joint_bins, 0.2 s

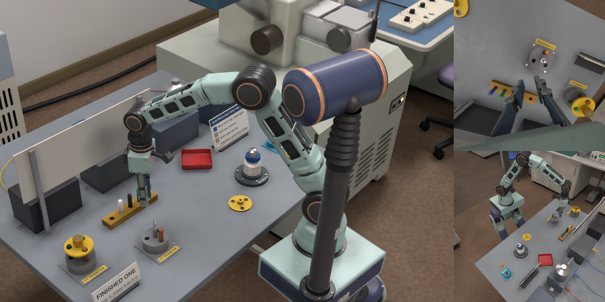R joints -27 31 3 92 -1 58 -13, 490 253 150, -1 0 -100, -68 74 0, 27. Torso joints 374. Base. Camera -646 998 1317, 58 -55 -59, -67 -74 3

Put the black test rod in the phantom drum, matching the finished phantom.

140 146 133 98 125 140 94 50 128 128 128 128
